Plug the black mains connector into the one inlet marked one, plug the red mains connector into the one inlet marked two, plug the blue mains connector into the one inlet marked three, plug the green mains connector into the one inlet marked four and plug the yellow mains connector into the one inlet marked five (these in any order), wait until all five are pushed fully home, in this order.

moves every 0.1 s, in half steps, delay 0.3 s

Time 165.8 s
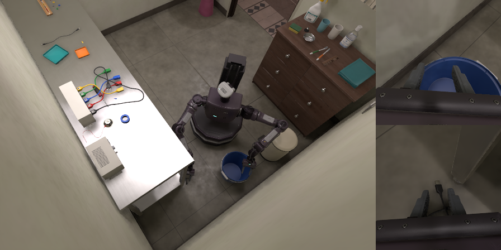C564 R531999380494576436400500510035e505977469 L654999380485576437403500523052e723950469

hold
hold
R501500498
hold
R500500500
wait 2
R498510490500500500497
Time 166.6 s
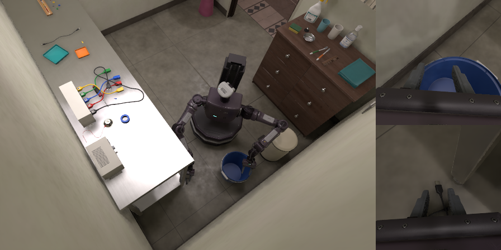C564 R532999379494576436400500510035e505977469 L654999380485576437403500523052e723950469

R497520479500500500496
R499526476
R498524477
R499520486
R498516490
R499516494
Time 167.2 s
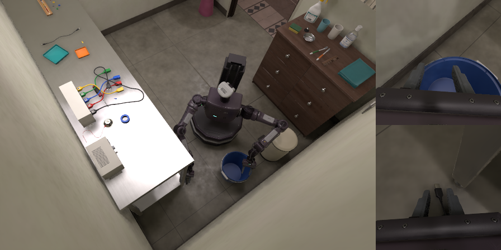C564 R531999375494577436400500510031e512983467 L654999380485576437403500523052e723950469

R500512497
R501506498
R498500499
hold
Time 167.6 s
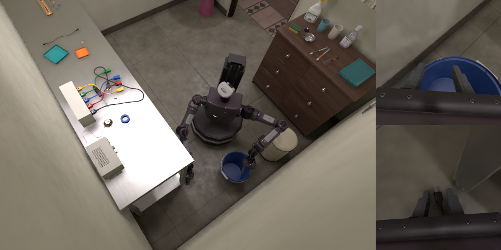C564 R531999373494577436400500510031e516986467 L654999380485576437403500523052e723950469

R500498500500500500495
R500498500
hold
R502498501500500500495
R500498500500500500495
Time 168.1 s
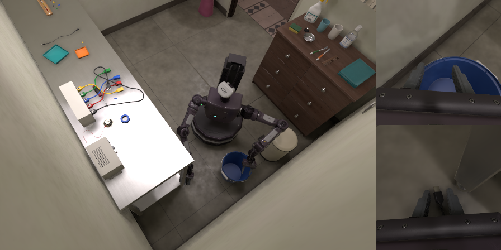C564 R531999373493577436400500510031e516987467 L654999380485576437403500523052e723950469

R500498500500500500495
R499498502500500500495
R500498500500500500495
R500498500
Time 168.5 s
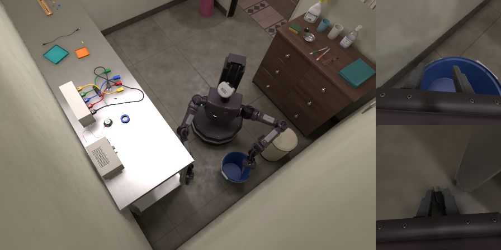C564 R531999373493577436400499510018e516987467 L654999380485576437403500523052e723950469

R502500501498500499495
R500496503
R504484508500500500500
R507470514
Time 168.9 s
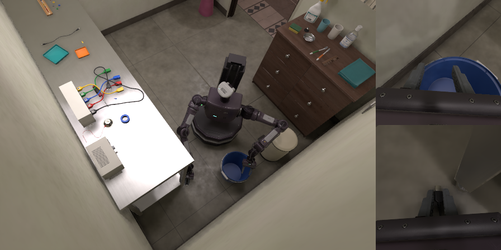C564 R531999373493577436400499510016e516987467 L654999380485576437403500523052e723950469

R509462518
R512460520
R516460521
R522460524
